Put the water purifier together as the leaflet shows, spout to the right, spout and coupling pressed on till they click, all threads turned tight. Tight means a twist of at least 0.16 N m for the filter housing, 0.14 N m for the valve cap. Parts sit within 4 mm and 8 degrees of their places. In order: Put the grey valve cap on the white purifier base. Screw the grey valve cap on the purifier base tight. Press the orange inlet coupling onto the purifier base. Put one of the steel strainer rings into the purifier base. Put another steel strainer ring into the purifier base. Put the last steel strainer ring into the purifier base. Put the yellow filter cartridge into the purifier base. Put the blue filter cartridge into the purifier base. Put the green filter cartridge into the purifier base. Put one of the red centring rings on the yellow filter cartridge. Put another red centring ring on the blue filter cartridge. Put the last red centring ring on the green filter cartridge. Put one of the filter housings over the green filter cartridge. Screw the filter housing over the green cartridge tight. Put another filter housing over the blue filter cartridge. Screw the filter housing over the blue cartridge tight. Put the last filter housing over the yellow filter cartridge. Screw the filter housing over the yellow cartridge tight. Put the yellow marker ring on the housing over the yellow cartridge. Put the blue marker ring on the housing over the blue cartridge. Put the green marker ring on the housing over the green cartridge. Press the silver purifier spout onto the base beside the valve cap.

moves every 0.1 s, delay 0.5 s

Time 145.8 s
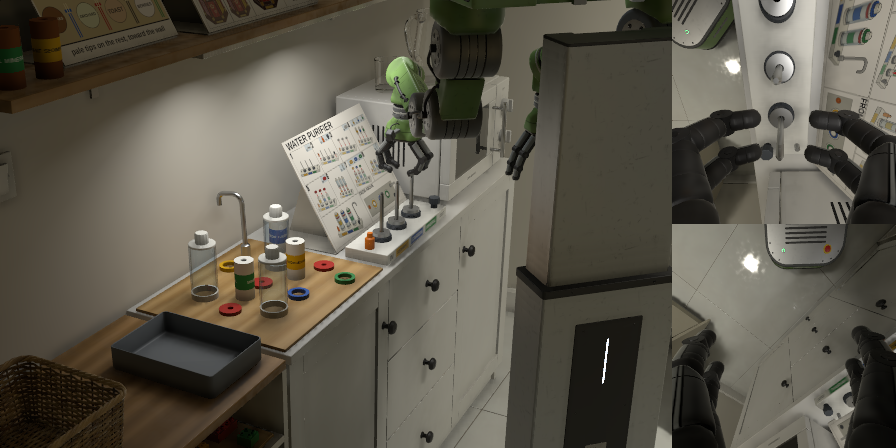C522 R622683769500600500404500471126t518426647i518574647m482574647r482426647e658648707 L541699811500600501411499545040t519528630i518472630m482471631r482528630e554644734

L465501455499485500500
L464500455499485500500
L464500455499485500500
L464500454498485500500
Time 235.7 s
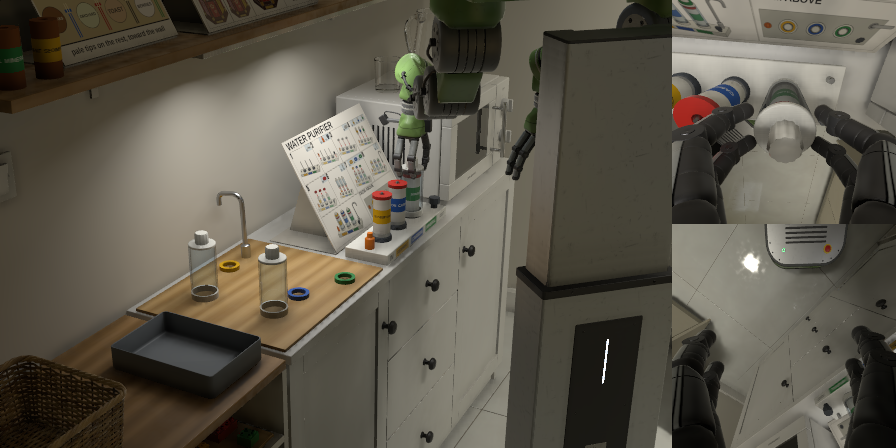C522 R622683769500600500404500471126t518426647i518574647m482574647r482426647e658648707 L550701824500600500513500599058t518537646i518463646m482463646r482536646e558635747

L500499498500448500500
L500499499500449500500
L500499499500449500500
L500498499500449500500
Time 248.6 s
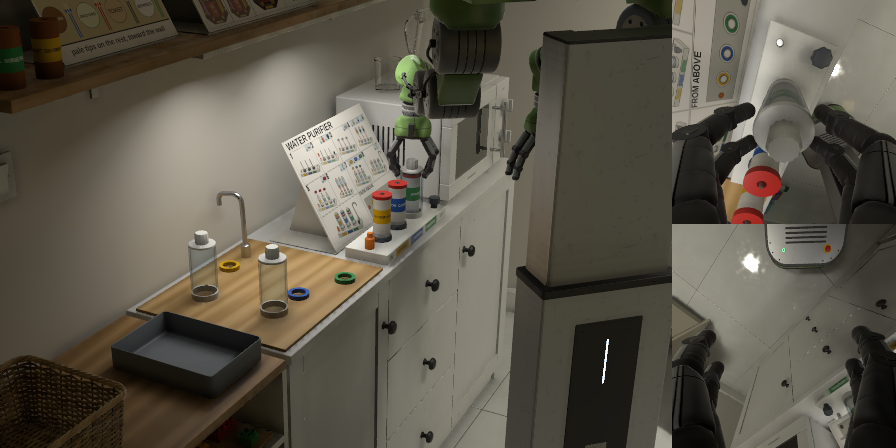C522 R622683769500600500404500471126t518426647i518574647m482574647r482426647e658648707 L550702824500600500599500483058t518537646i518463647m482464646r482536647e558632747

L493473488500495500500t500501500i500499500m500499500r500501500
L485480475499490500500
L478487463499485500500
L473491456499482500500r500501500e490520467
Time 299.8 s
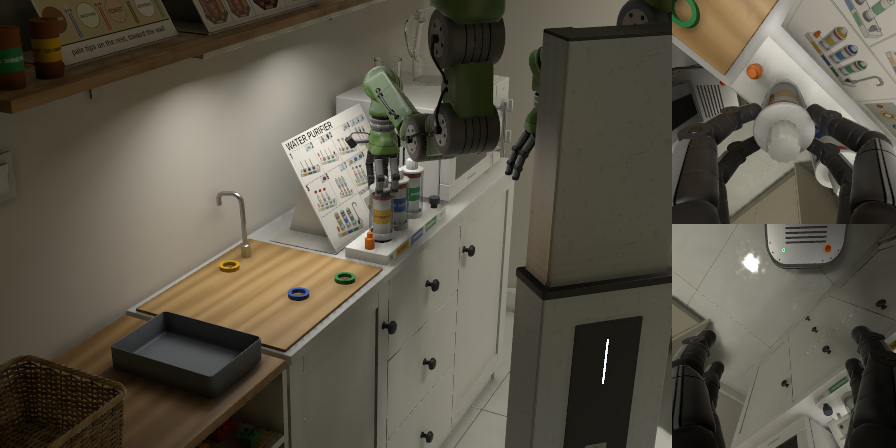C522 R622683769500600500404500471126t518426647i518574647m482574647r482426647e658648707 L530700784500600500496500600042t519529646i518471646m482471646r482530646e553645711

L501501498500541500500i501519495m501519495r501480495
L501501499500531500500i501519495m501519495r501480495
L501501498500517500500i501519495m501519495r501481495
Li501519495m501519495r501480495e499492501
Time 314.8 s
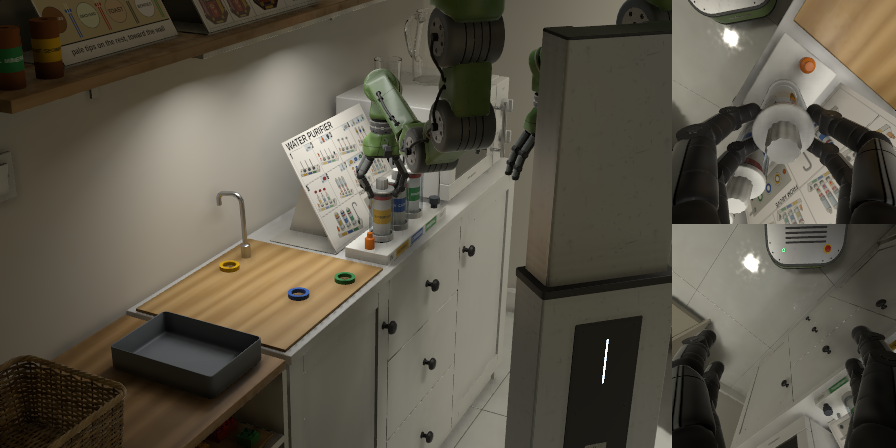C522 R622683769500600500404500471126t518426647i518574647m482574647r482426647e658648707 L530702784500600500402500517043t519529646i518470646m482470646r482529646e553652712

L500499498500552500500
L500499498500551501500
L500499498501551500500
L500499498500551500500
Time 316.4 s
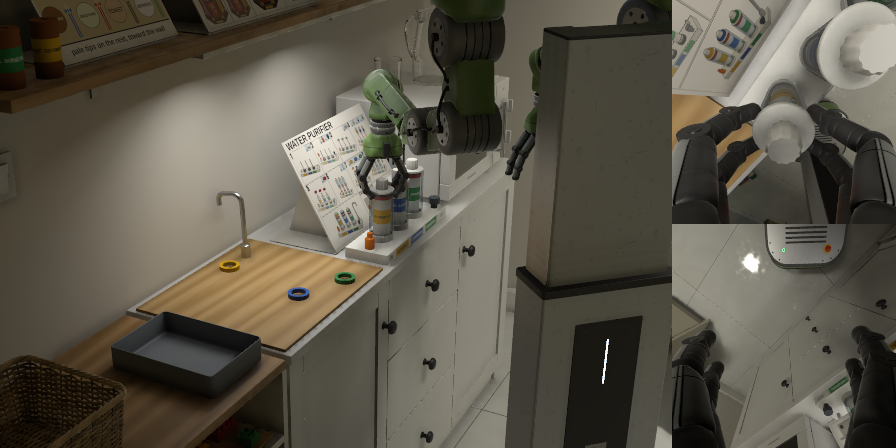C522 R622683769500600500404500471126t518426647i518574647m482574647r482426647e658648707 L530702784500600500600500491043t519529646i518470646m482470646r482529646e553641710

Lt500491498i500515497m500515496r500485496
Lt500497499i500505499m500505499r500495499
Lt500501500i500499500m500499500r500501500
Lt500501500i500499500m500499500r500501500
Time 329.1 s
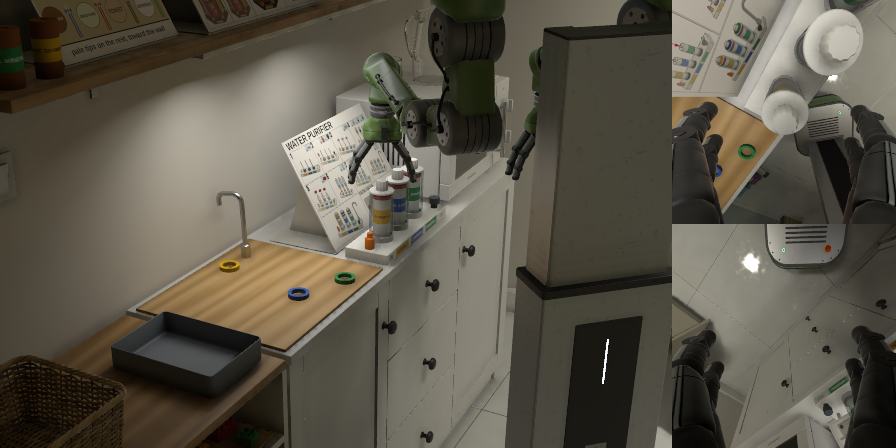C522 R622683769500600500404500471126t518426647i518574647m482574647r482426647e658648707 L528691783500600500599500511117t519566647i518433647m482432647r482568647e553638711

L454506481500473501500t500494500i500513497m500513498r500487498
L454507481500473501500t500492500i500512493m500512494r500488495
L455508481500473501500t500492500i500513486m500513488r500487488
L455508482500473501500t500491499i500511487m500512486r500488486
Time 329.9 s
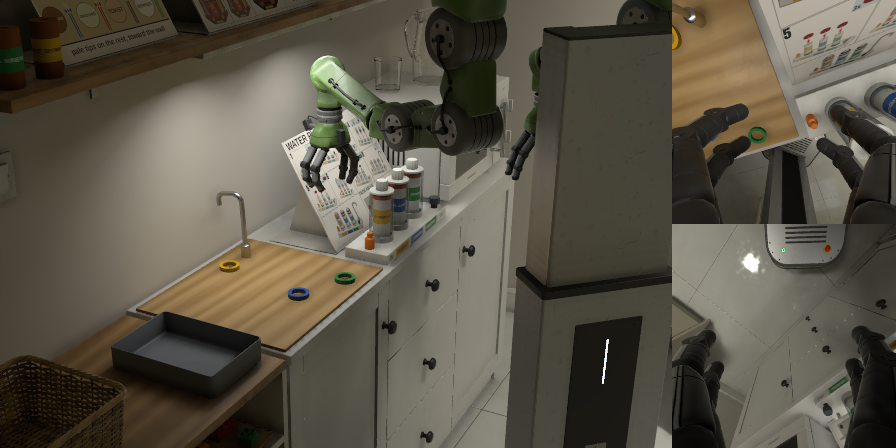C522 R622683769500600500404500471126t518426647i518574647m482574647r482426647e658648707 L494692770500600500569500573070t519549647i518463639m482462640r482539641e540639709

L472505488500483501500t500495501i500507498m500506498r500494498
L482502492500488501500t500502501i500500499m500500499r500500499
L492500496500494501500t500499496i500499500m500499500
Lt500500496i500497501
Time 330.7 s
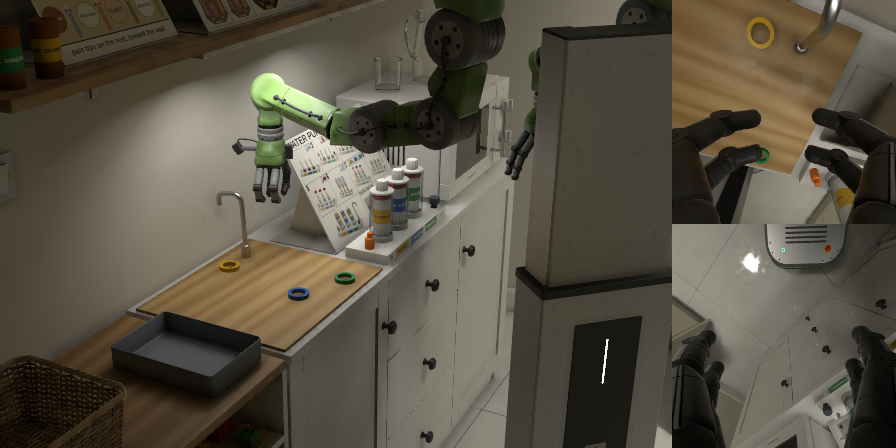C522 R622683769500600500404500471126t518426647i518574647m482574647r482426647e658648707 L466698758501600500516500599046t519532633i518470630m482470630r482530630e525639709

hold
L502499500
hold
L502499499
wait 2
R501502499 L501501499
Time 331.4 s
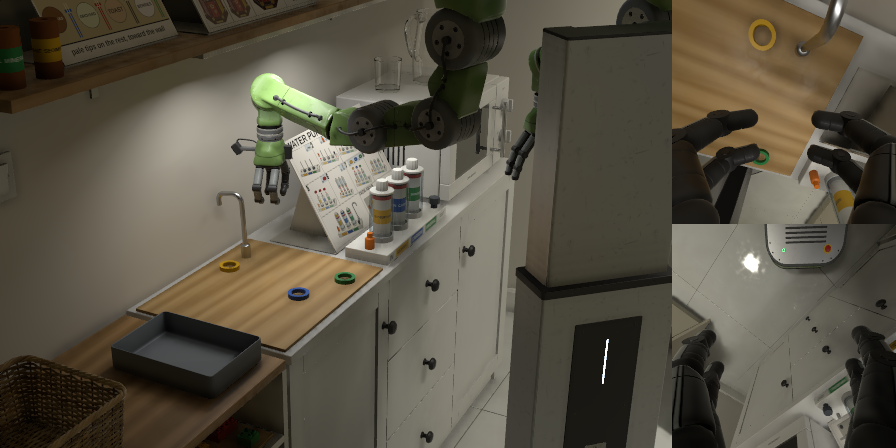C522 R622683769500600500404500471126t518426647i518574647m482574647r482426647e658648707 L466698758500600500517500599045t519531631i518470631m482470630r482531631e525639709

R501507499e500508501 L501507499e500505500
R501515499e500515501 L501514500e500512500
R501522499e500521500 L501521500e500518500
R501523500e500522500 L501522500e500521500
R501521500e500522501 L501520499e500521500
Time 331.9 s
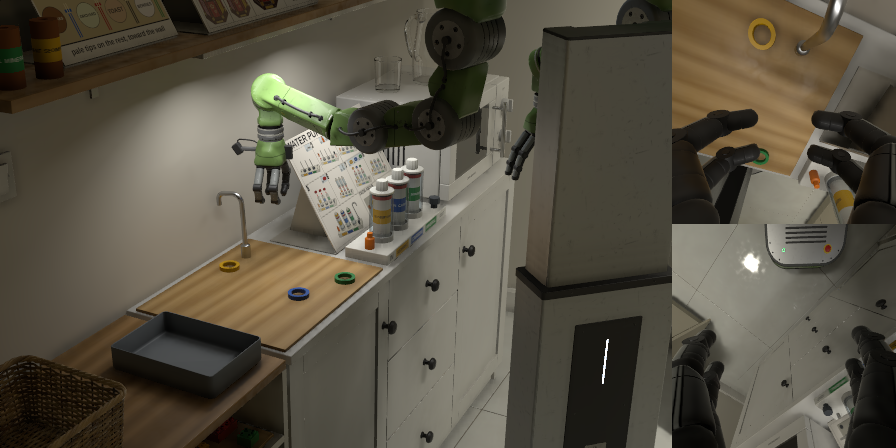C522 R622683769500600500404500471126t518426647i518574647m482574647r482426647e658648707 L466698758500600500517500599045t519531631i518470631m482470630r482531631e526640709

R501521499e500522501 L501520499e500521500
R502520499e500521501 L501520499e500522500
R502520499e500521501 L501520499e500522500
R501522499e500522501 L501520499e500522500
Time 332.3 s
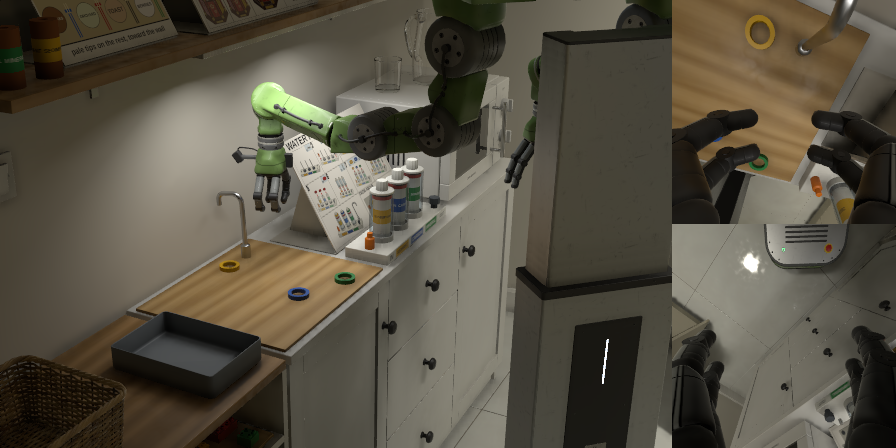C522 R622691769500600500404500471126t518426647i518574647m482574647r482426647e658656707 L466706758500600500517500599045t519531631i518470631m482470630r482531631e525647709

R501519500e499520501 L501518499e500521500
R501512500e499514501 L501512500e500517500
Re500506501 Le499508501
R501501498
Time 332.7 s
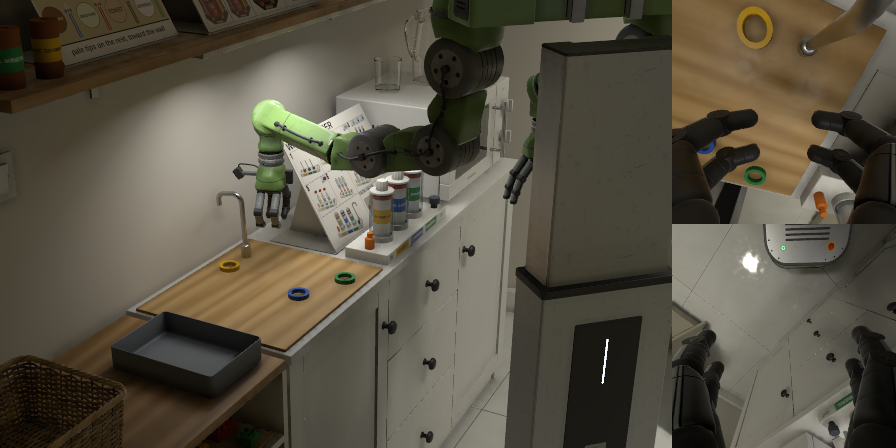C522 R622700769500600500404500471126t518426647i518574647m482574647r482426647e658666707 L466715758500600500517500599045t519531631i518470631m482470630r482531631e526656709

hold
hold
hold
L497500493500496500500
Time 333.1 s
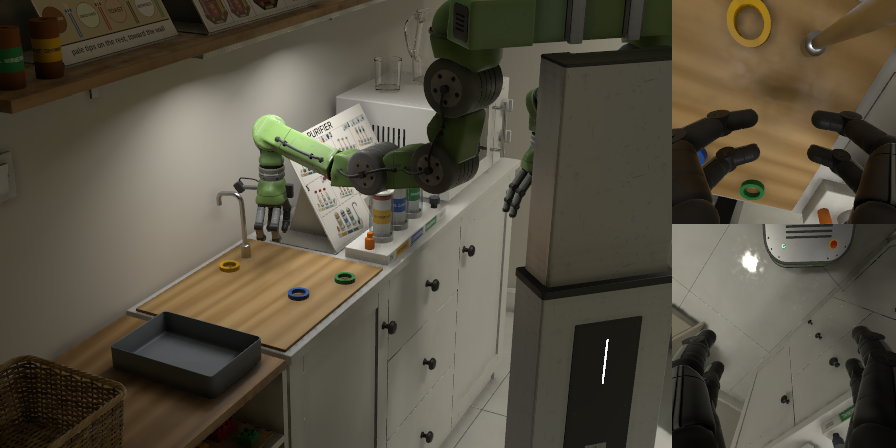C522 R622707769500600500404500472126t518426647i518574647m482574647r482426647e658672707 L466722758500600500517500599045t519531631i518470631m482470630r482531631e525663709

L492501485500492500500
L485502477501488500500
L479502473501484500500
L473503473500482500500
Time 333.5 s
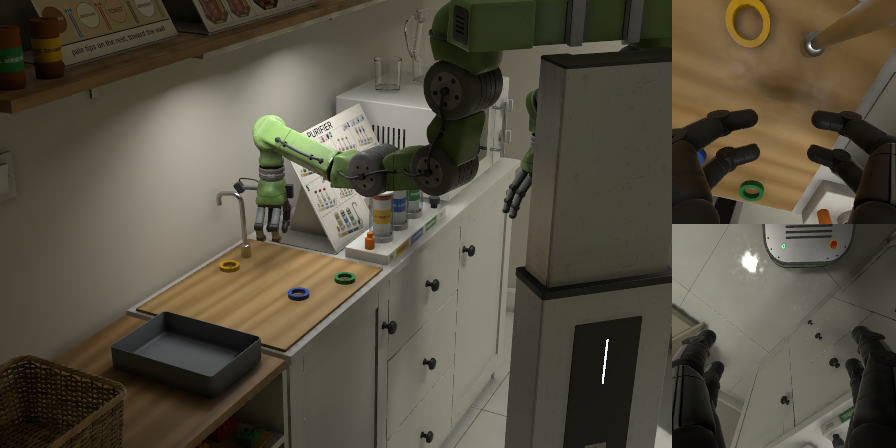C522 R622707769500600500404500471126t518426647i518574647m482574647r482426647e658672707 L466722758500600500517500599045t519531631i518470631m482470630r482531631e525663709

L468503477500481501500
L464504485500482501500
L464504494500483500500
R501500500 L471504507500487501500
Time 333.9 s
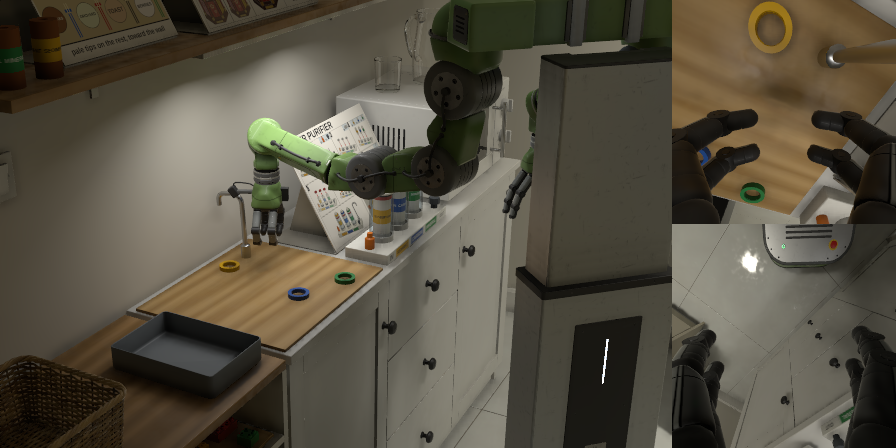C522 R622707769500600500404500471126t518426647i518574647m482574647r482426647e658672707 L461723751500600501503499600045t519531631i518470631m482470630r482531631e523664705

L481504517500491501500
L493503522500495501500
L501501520
L504500513
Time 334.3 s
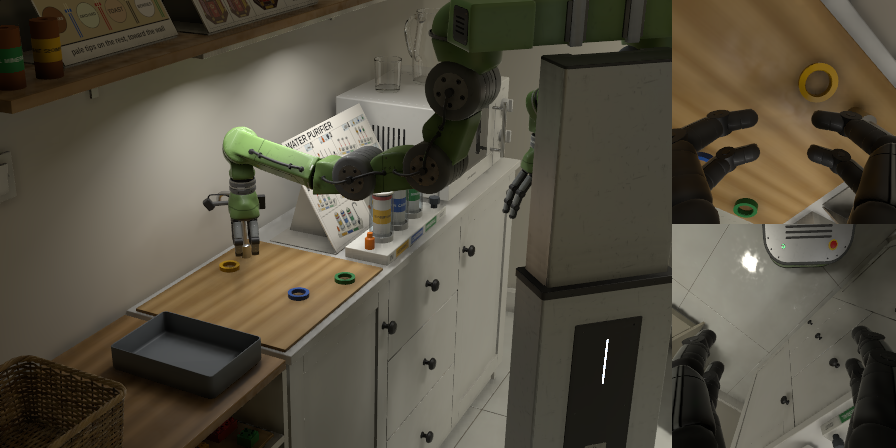C522 R622707769500600500404500471126t518426647i518574647m482574647r482426647e658672707 L447725743501600501476500597045t519531631i518470631m482470630r482531631e512660706

hold
hold
hold
L501506499
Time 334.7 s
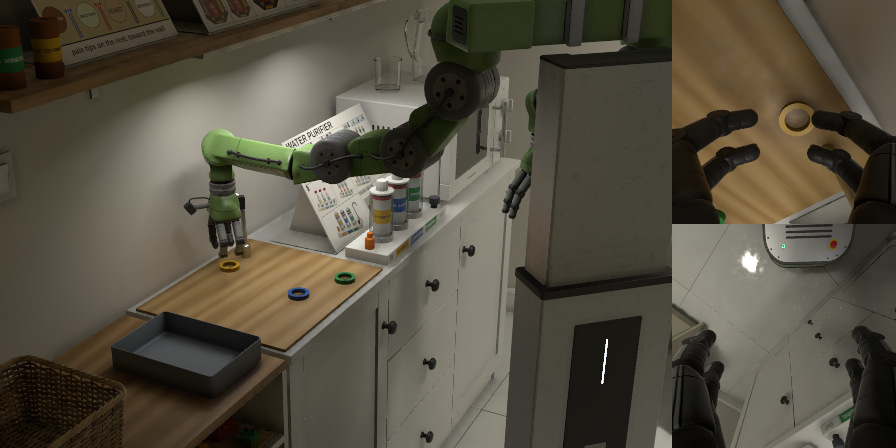C522 R622707769500600500404500471126t518426647i518574647m482574647r482426647e658672707 L439727749501600500464500593045t519531631i518470631m482470630r482531631e505654712

L501514500
L502520500
L502522500t500496500i500503500m500503500r500497500
L502520500t500494500i500505500m500505500r500495500
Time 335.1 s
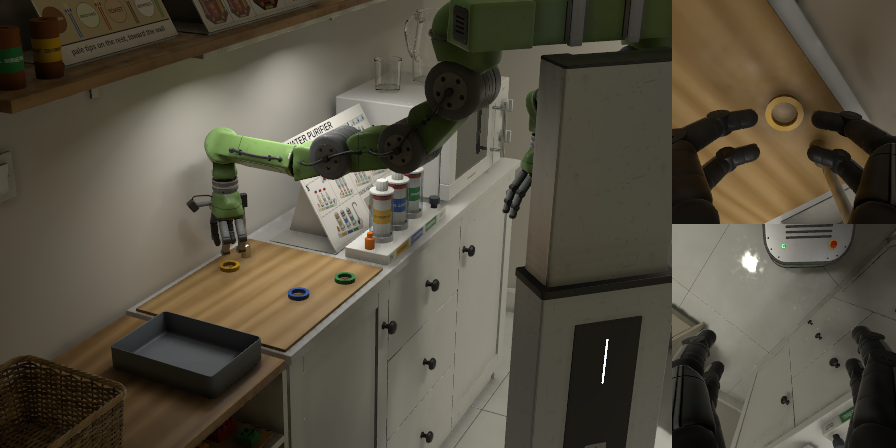C522 R622707769500600500404500471126t518426647i518574647m482574647r482426647e658672707 L440727752500600500464500593045t519531631i518470631m482470630r482531631e506654712

L501514499t500494500i500505500m500505500r500495500
L501507499i500505500m500505500r500495500
Lt500498500i500505500m500505500r500495500
Lt500503500i500505500m500499500r500495500
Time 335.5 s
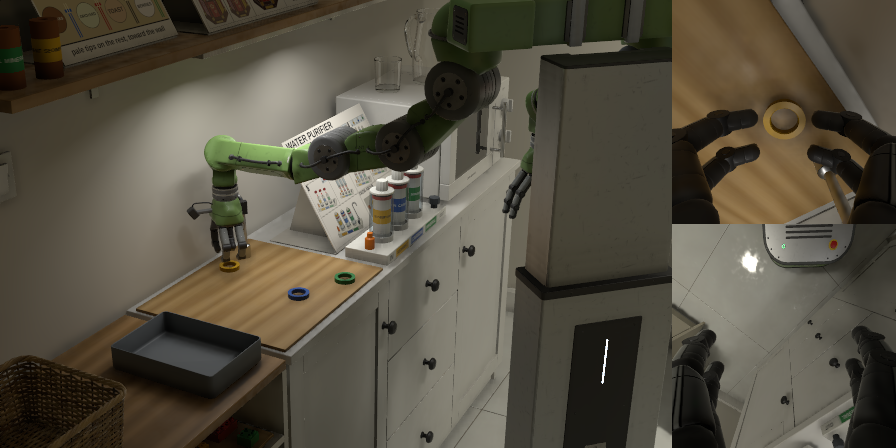C522 R622707769500600500404500471126t518426647i518574647m482574647r482426647e658672707 L440735752500600500464500593044t519530631i518470631m482470630r482530631e504655713

Li500502500m500499500r500499500
Lt500498499i500504498m500505498r500495498
L501498499t500494497i500509495m500511495r500490495
L501492499t500491496i500513493m500514494r500486493
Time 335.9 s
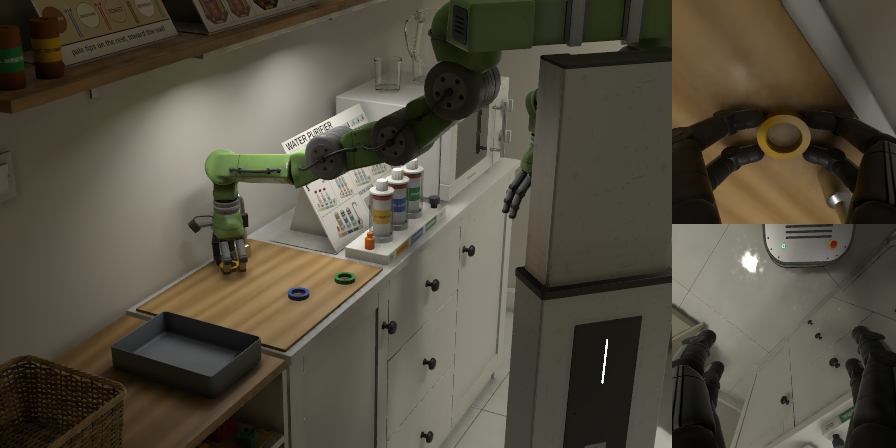C522 R622707769500600500404500471126t518426647i518574647m482574647r482426647e658672707 L440739752500600500464500593032t519525631i518476631m482475631r482525631e503655714

L501485499t500493497i500512494
L502482499
L502483499
hold
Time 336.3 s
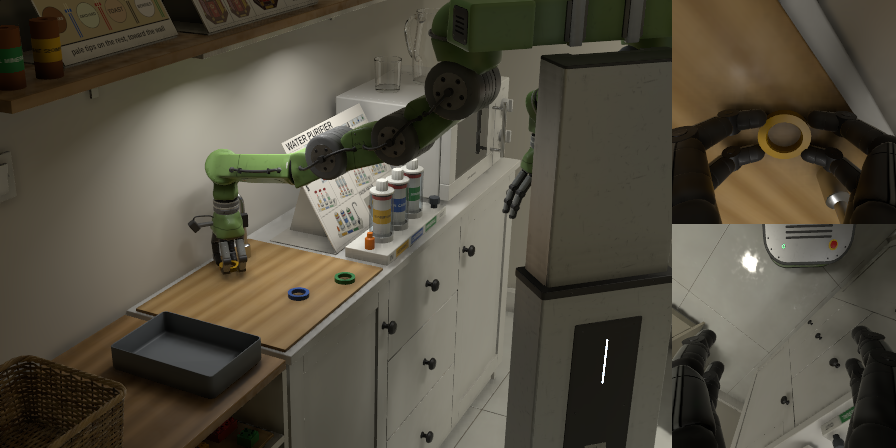C522 R622707769500600500404500471126t518426647i518574647m482574647r482426647e658672707 L440739752500600500464500593032t519525630i518478631m482476630r482524631e504655714

L501496500
hold
hold
L506493491500498500500
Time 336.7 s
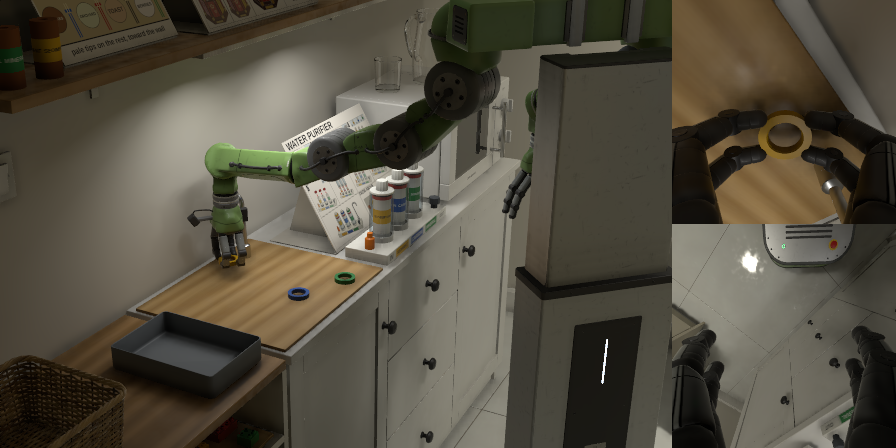C522 R622707769500600500404500471126t518426647i518574647m482574647r482426647e658672707 L440733752500600500464499593031t519524630i518478630m482476630r482524631e505655713

L511486483500495500500
L520478478500493500500
L528471479500493500500
L537468489500495500500
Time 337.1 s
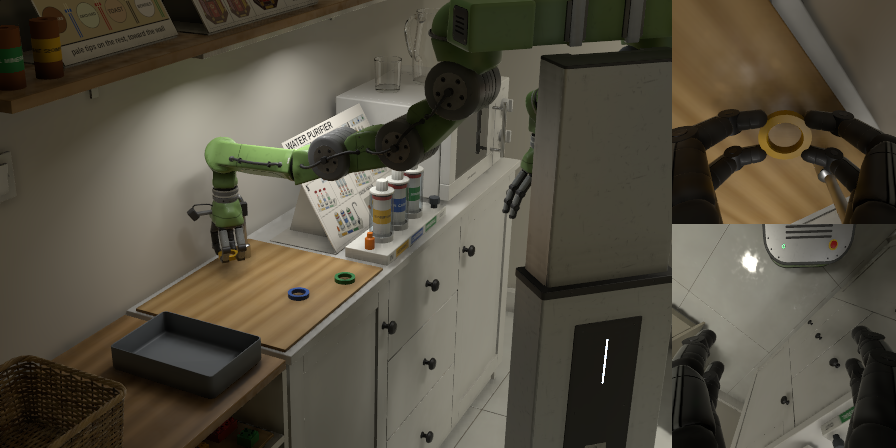C522 R622707769500600500404500471126t518426647i518574647m482574647r482426647e658672707 L440732752500600500464500593031t519524630i518478630m482476630r482524631e505655713

L543468502499497499500
L546470514499500499500
L545472521
L544472524499502498500
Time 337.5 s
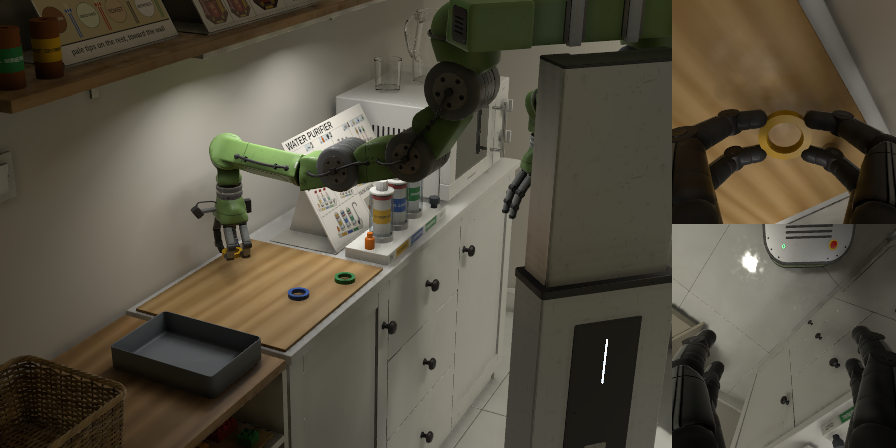C522 R622707769500600500404500471126t518426647i518574647m482574647r482426647e658672707 L447724744499600501456499590030t519524630i518478630m482476630r482524631e515662705

L544472525499502498500
L544473525499502499500
L544473525500502499500
L545474526500502499500
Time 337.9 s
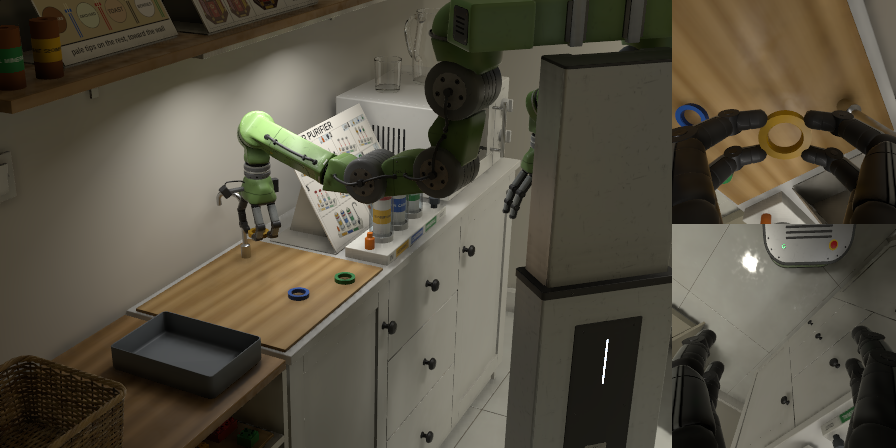C522 R622707769500600500404500471126t518426647i518574647m482574647r482426647e658672707 L463713748498600501455498589030t519524630i518478630m482476630r482524631e528664704

L546477526500502499500
L548481526500502499500
L549484524499503499500
L551489523
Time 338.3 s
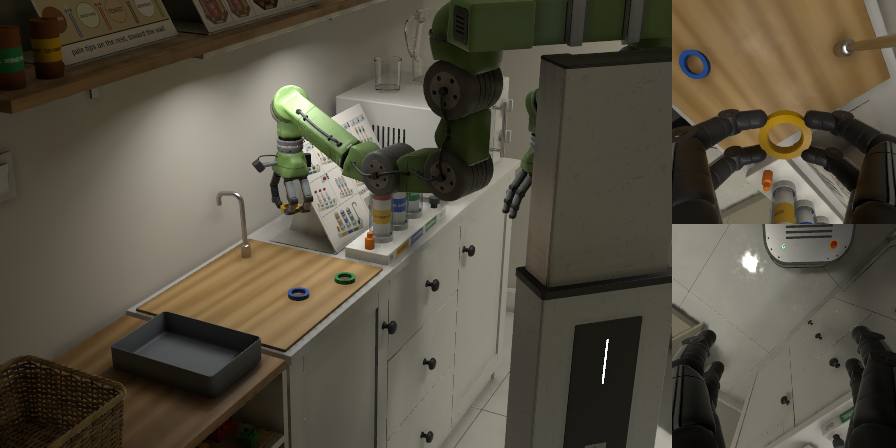C522 R622707769500600500404500471126t518426647i518574647m482574647r482426647e658672707 L481701759499600500457499590030t519524630i518478630m482476630r482524631e535660707

L552495522500502499500
L550500520501502499500
L546503517501502499500
L536504513500502499500
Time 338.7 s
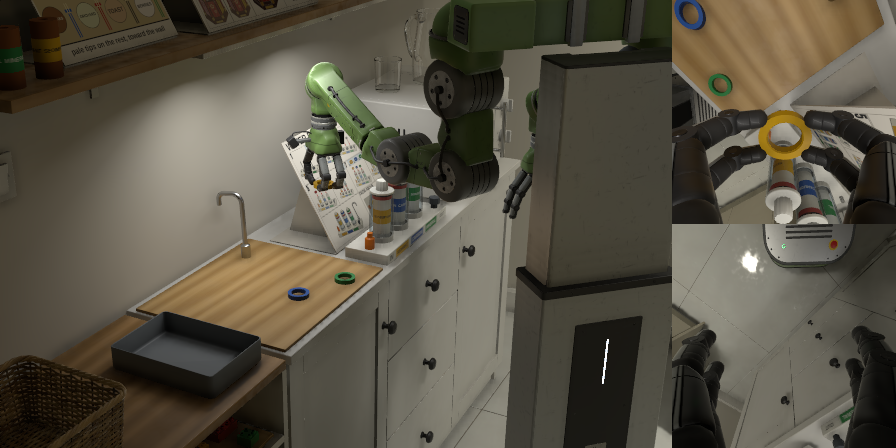C522 R622707769500600500404500471126t518426647i518574647m482574647r482426647e658672707 L503692772499600500460500592030t519524630i518478630m482476630r482524631e543655711

L523503508
L512502503
hold
hold
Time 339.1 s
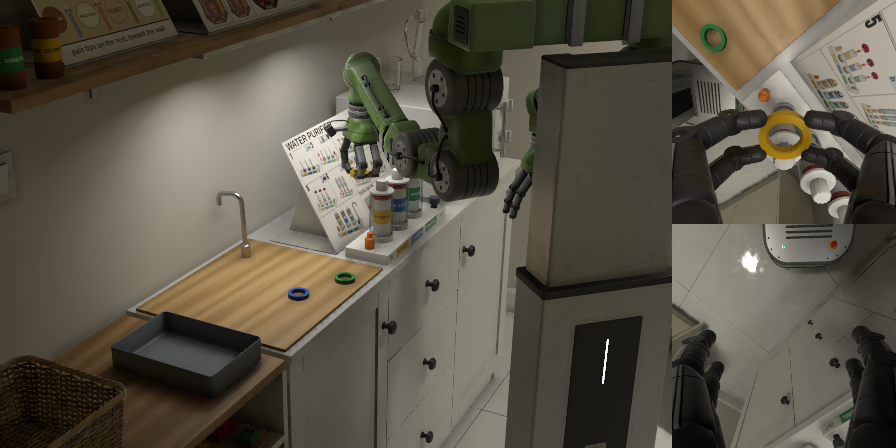C522 R622707769500600500404500471126t518426647i518574647m482574647r482426647e658672707 L522691780499600500462500593030t519524630i518478630m482476630r482524631e550656714

hold
hold
hold
hold
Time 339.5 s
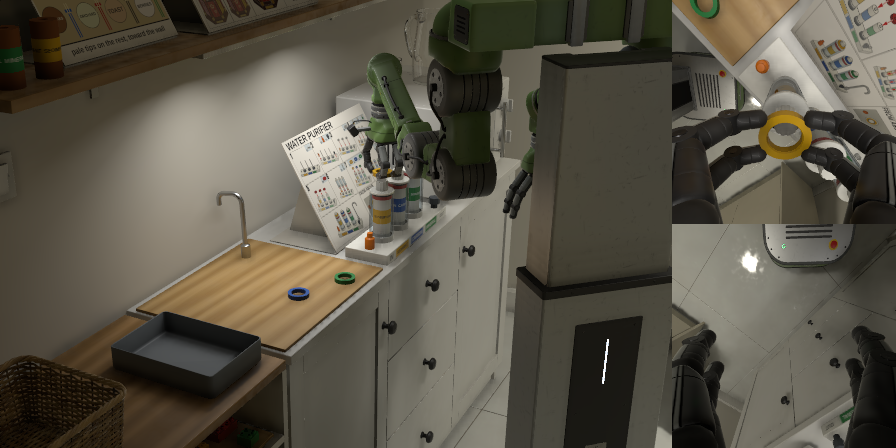C522 R622707769500600500404500471126t518426647i518574647m482574647r482426647e658672707 L530692784500600500464500593030t519524630i518478630m482476630r482524631e552656715

L499500499
hold
L500499499
hold
L501500499
L500505499
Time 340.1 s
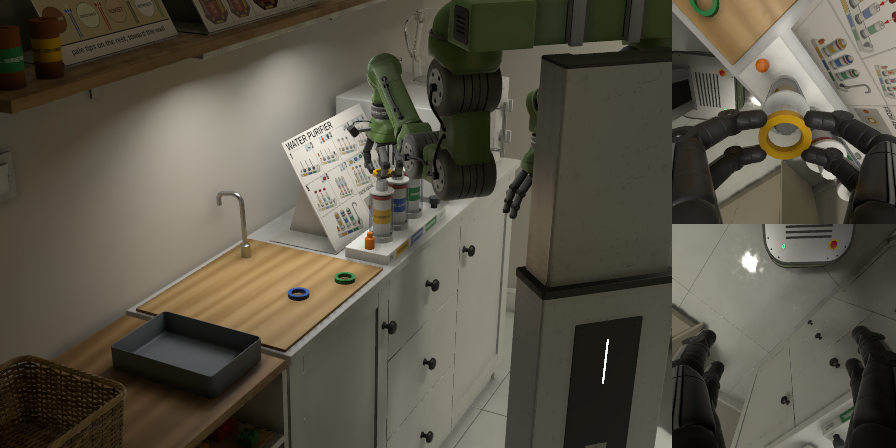C522 R622707769500600500404500471126t518426647i518574647m482574647r482426647e658672707 L530693784500600500464500593030t519524630i518478630m482476630r482524631e552656715

L500511499e500505498
L500513499e501505497
L500513499e501506497
L500512499e501506498
L500511499e501505498
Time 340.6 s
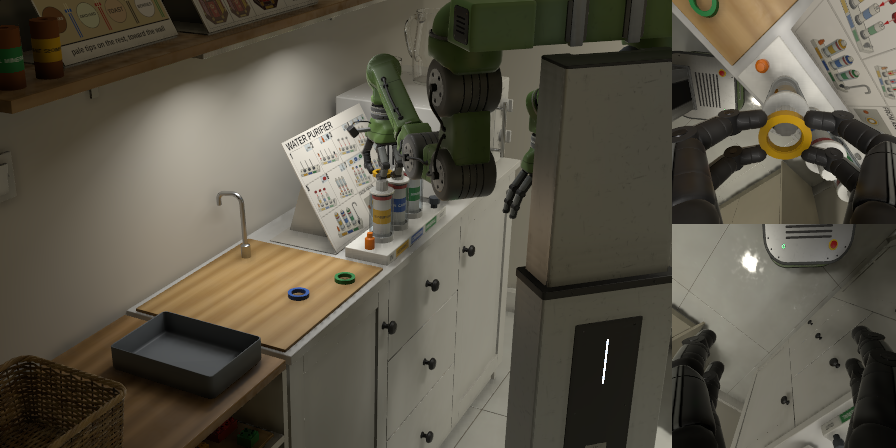C522 R622707769500600500404500471126t518426647i518574647m482574647r482426647e658672707 L530694784500600500464500593030t519524630i518478630m482476630r482524631e552657715

L500507499
hold
Li500511496
hold
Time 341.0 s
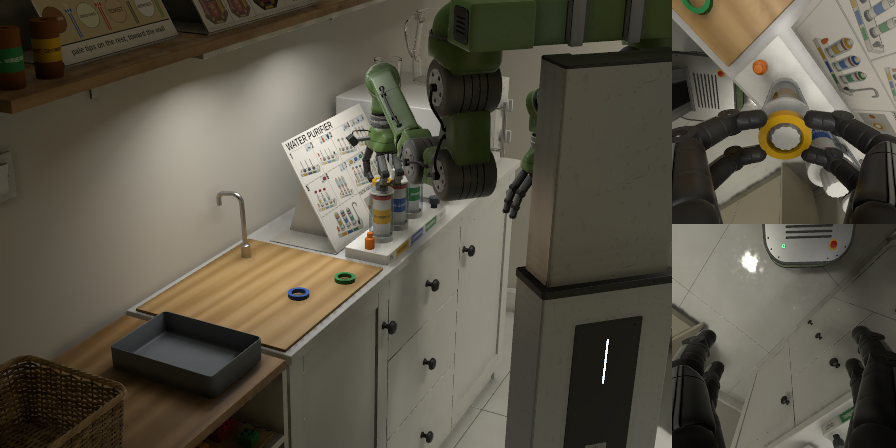C522 R622707769500600500404500471126t518426647i518574647m482574647r482426647e658672707 L530700784500600500464500593030t519524630i518478630m482476630r482524631e552659714

Lt500495498i500509497m500510497r500489495
Lt500498499i500503499m500503499r500496498
Lt500501500i500499500m500499500r500501500
Lt500502500
Lt500503500i500498500m500498500r500502500
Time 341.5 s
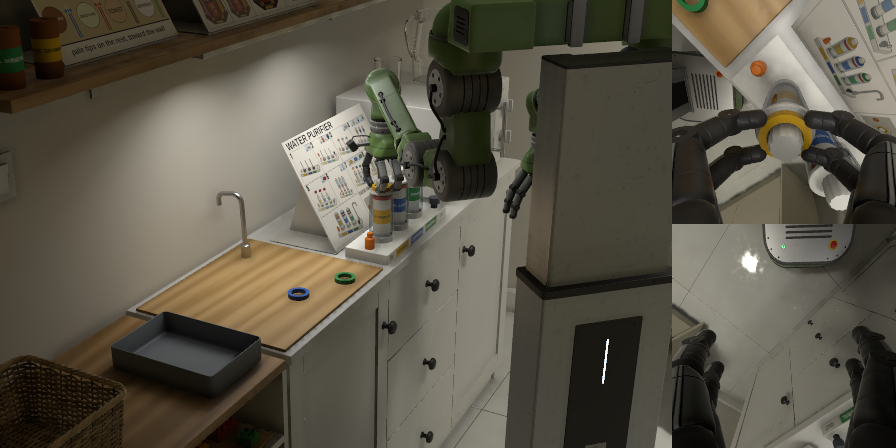C522 R622707769500600500404500471126t518426647i518574647m482574647r482426647e658672707 L530701784500600500464500593030t519524630i518478630m482476630r482524631e552660713

Lt500503500i500497500m500497500r500503500
Lt500506500i500493500m500494500r500506500
Lt500504500
Li500495500
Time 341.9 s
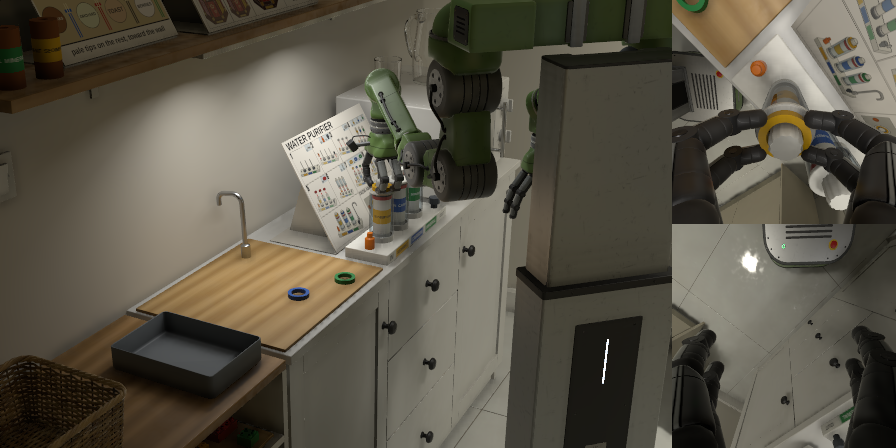C522 R622707769500600500404500471126t518426647i518574647m482574647r482426647e658672707 L530701784500600500464500593032t519525630i518477631m482475630r482525631e552660713

Lr500501500
L501498499
L499490498
L496481497
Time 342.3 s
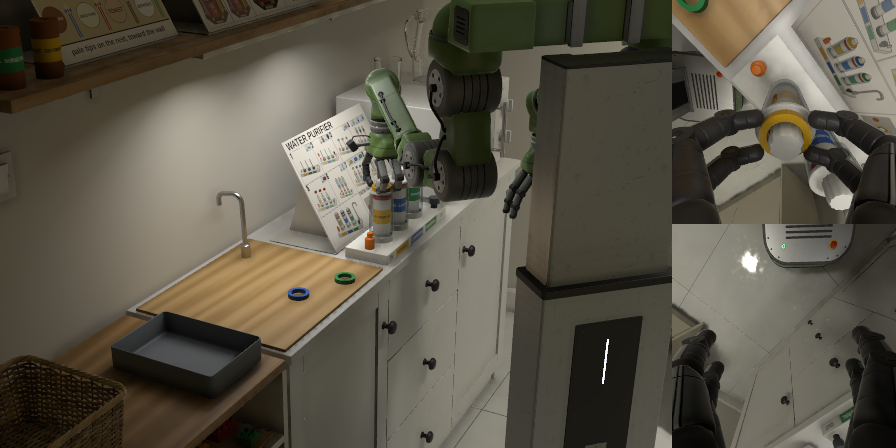C522 R622707769500600500404500471126t518426647i518574647m482574647r482426647e658672707 L530701784500600500464500593041t519530630i518473631m482471630r482529631e552660713

Re500501501 L483475493e494479498
L470476487
L460485479
L456497472
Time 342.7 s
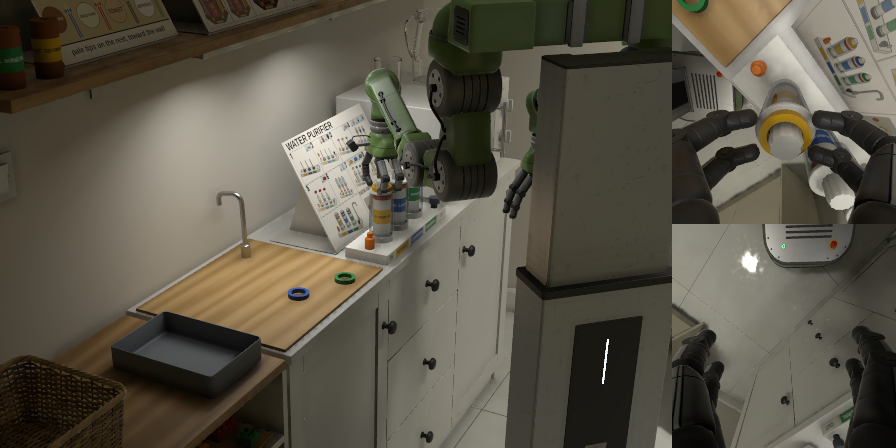C522 R622707769500600500404500471126t518426647i518574647m482574647r482426647e658672707 L530700784500600500464500593046t519531630i518469631m482469630r482531631e552659713

L458507467
L464516464
L470523461
L474527459
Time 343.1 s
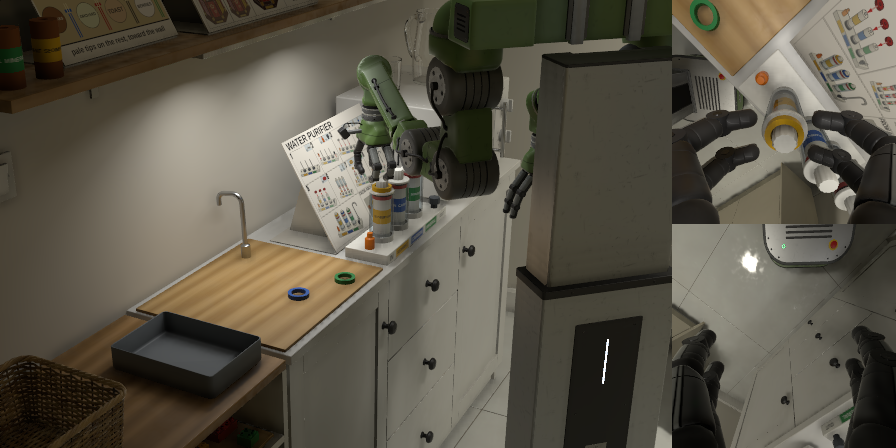C522 R622707769500600500404500471126t518426647i518574647m482574647r482426647e658672707 L521691780500600500464500593046t519531630i518469631m482469630r482531631e549652711

L477528458
L478528457
L479528457
L479527457
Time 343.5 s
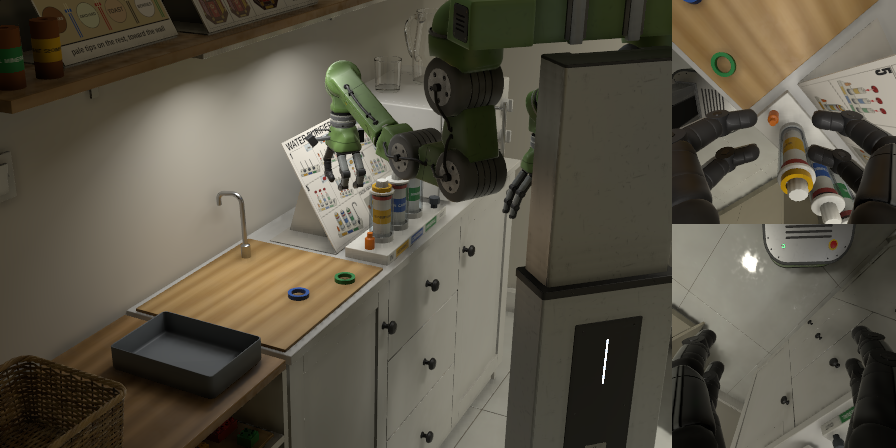C522 R622707769500600500404500471126t518426647i518574647m482574647r482426647e658672707 L502697763501600501464500593046t519531630i518469631m482469630r482531631e546656703

L480527456
L482526456
L485525456
L488522459
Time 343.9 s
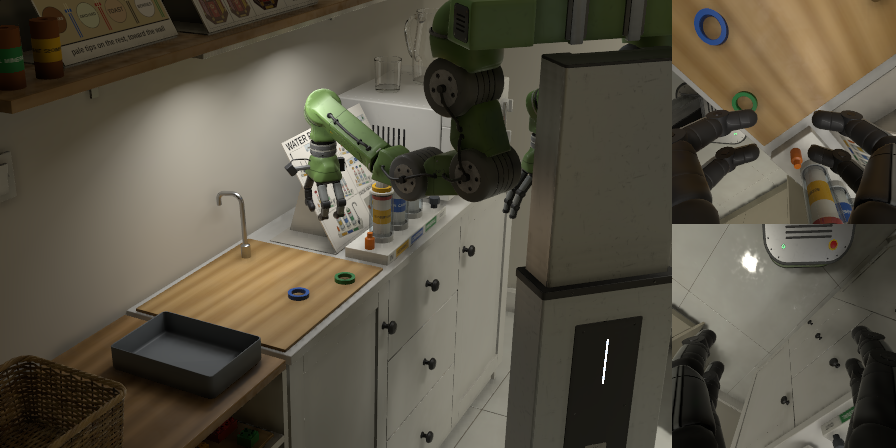C522 R622707769500600500404500471126t518426647i518574647m482574647r482426647e658672707 L493710745501600501464500593046t519531630i518469631m482469630r482531631e547663693

L493517467
L496511478
L499506489
hold
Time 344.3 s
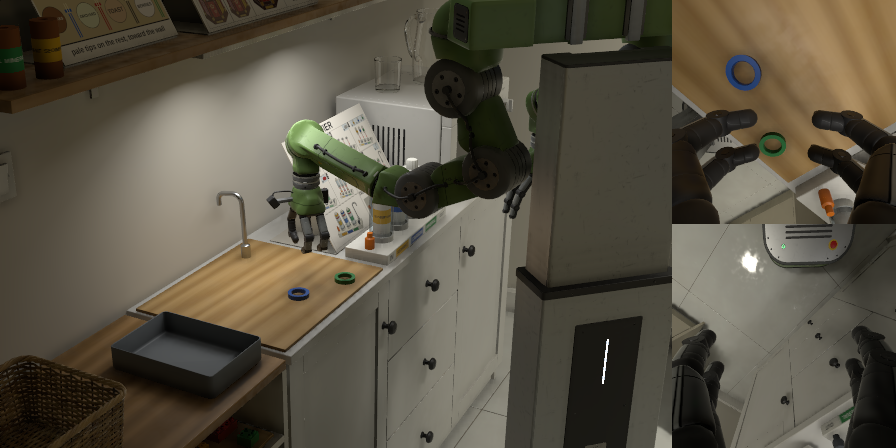C522 R622707769500600500404500471126t518426647i518574647m482574647r482426647e658672707 L485720728501600501464500593046t519531630i518469631m482469630r482531631e550668686

L500499499500500501500
hold
hold
L501506500
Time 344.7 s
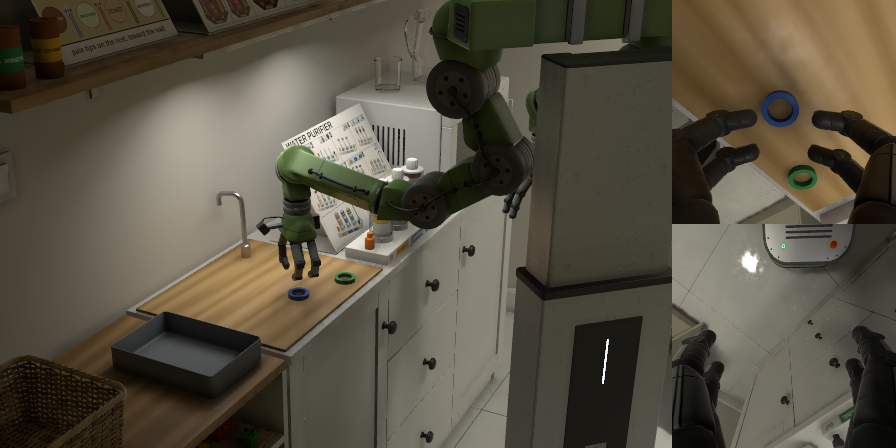C522 R622707769500600500404500471126t518426647i518574647m482574647r482426647e658672707 L483727716501600500464500593046t519531630i518469631m482469630r482531631e552670683

L501514500
L501520499
L501523499t499496501i500503500m500503500r500497500
L501521499t499494501i500505500m500505500r500495500
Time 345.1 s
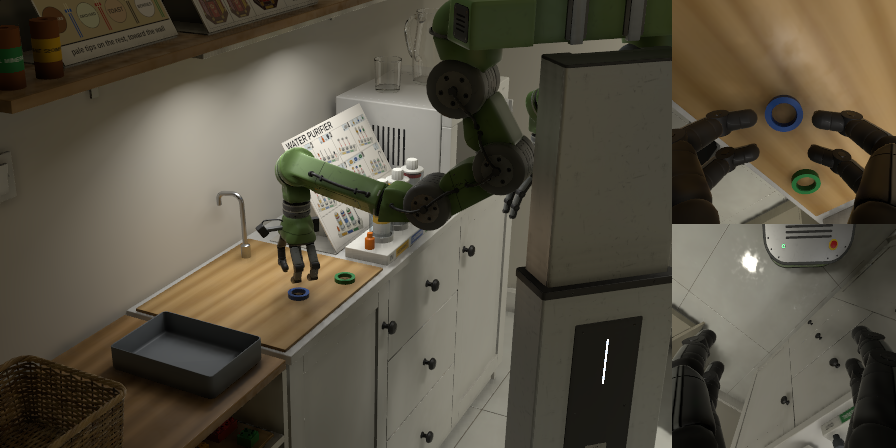C522 R622707769500600500404500471126t518426647i518574647m482574647r482426647e658672707 L482727716500600500464500593046t519531630i518469631m482469630r482531631e552670683

L500514500t500494500i500505500r500495500
L501507500i500505500m500505500r500495500
Lt500498500i500505500m500505500r500495500
L501499499i500505500m500505500r500495500
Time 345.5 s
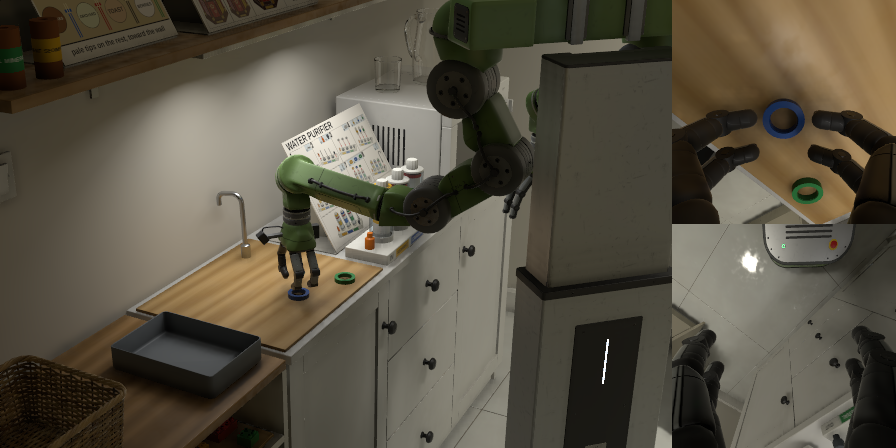C522 R622707769500600500404500471126t518426647i518574647m482574647r482426647e658672707 L483735716500600500464500593045t519530630i518469631m482470630r482531631e552673683

Lt500503500i500505500m500499500r500498500
Lt500499498i500504498m500504498r500495497
L501498499t500495497i500508496m500509496r500491495
L500492499t500492496i500512493m500513494r500486493
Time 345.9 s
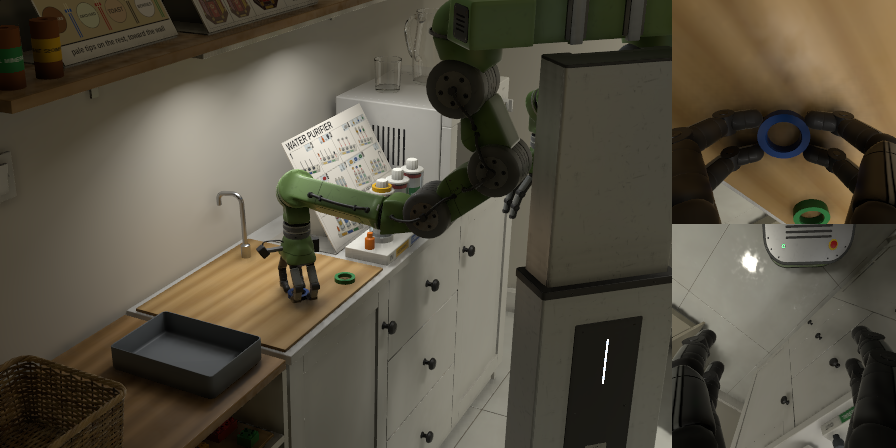C522 R622707769500600500404500471126t518426647i518574647m482574647r482426647e658672707 L482739716500600500464500593033t519524631i518476631m482475631r482525631e552674683

L500486500t500493498i500513494
L501483500
L501485499
L501491499
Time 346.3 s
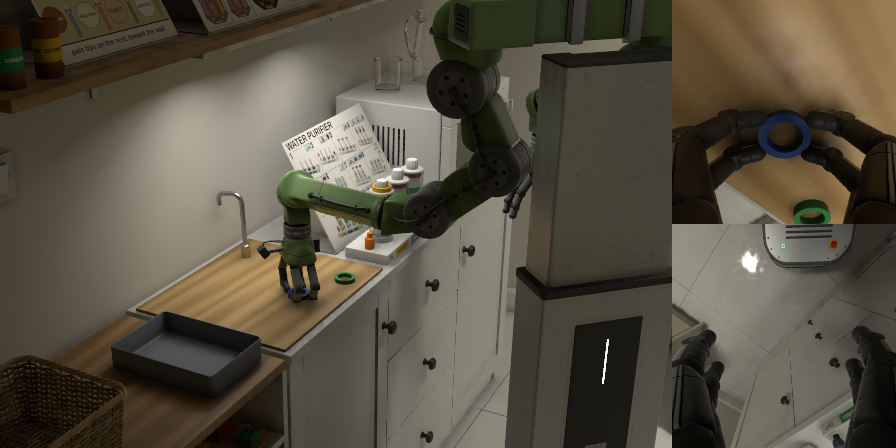C522 R622707769500600500404500471126t518426647i518574647m482574647r482426647e658672707 L483739716500600500464500593032t518525630i518477631m482477630r482524631e553674683

Lt500494497
hold
hold
L503494508
